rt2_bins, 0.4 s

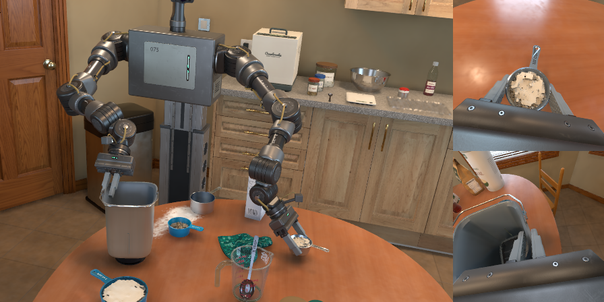R 738 31 205, 78 10 -62, 13 -99 0, 12. L 571 614 49, 16 69 -71, 97 -23 0, 73. Camera 1870 606 868, -91 -18 -38, -23 97 8

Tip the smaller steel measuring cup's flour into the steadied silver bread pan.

0 128 128 128 128 128 128 255 128 128 145 128 128 128 109
